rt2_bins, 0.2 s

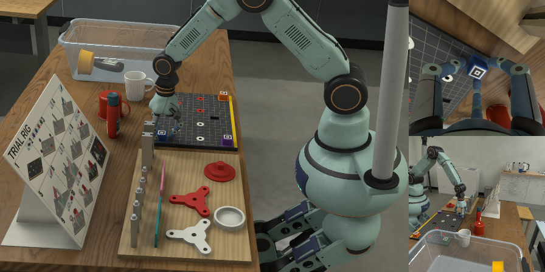R 483 -117 34, 3 1 -100, 100 1 3, 48, tips 0 -32 147, 28 16 147, -28 16 147. Base. Camera 416 1236 862, -5 -85 -52, -100 0 8

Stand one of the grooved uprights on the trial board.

0 128 128 138 128 128 128 169 128 128 128 128 128 128 128 128 128 128 128 128
